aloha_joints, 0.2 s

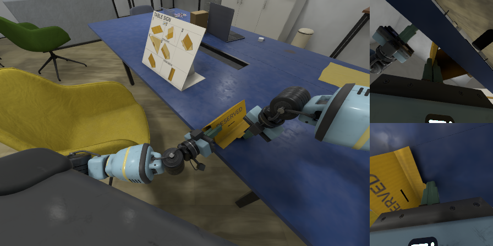R joints 127 26 -111 89 -85 59 -88, 580 -95 18, 11 19 -98, -50 -84 -22, 0. L joints 62 31 -66 111 -50 -36 -66, 549 20 49, 86 -51 4, 47 76 -45, 1. Torso joints 318. Base. Camera 212 27 463, 59 22 -77, 36 -93 0
[1.074, 0.548, -1.158, 1.945, -0.876, -0.636, -1.153, 0.01, 2.224, 0.459, -1.929, 1.545, -1.489, 1.033, -1.544, 0.00, 0.318, 0.000, 0.000, 0.000]

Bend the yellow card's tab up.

[1.092, 0.556, -1.177, 1.948, -0.822, -0.641, -1.183, 0.00, 2.223, 0.418, -1.926, 1.501, -1.474, 1.061, -1.558, 0.00, 0.318, 0.000, 0.000, 0.000]
